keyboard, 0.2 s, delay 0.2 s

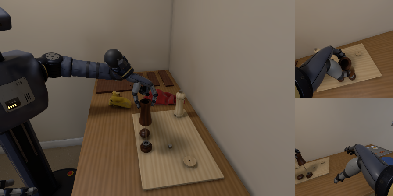R -280 366 228, 58 56 60, 81 -36 -46, 96, tips 15 -12 123, 21 106 124, 4 106 125, -13 107 122, -28 104 102. L -9 406 620, 10 93 -36, -96 0 -27, 39, tips 16 -17 124, 24 -72 125, 6 -71 125, -10 -43 56, -22 -42 51. Base. Camera 1537, 0 52 85, 100 1 0

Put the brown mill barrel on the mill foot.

L> f33 x14
